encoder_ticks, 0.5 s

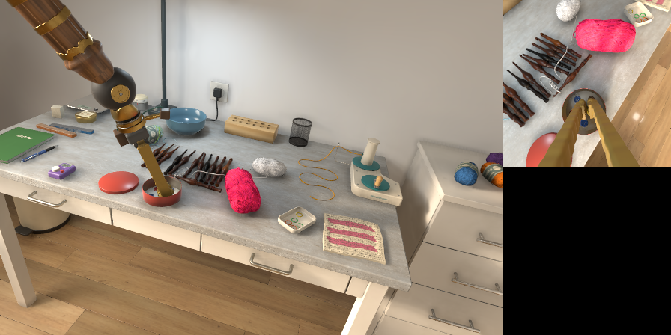R joints -2 31 113 -5 16 9, 895 29 29, 34 -1 -94, -3 -100 0, 2. Camera 667 -739 582, 48 72 -50, 86 -50 12
2020,2406,3332,1986,2226,2152,2

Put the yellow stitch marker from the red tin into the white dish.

2042,2365,3272,2064,2327,2050,0
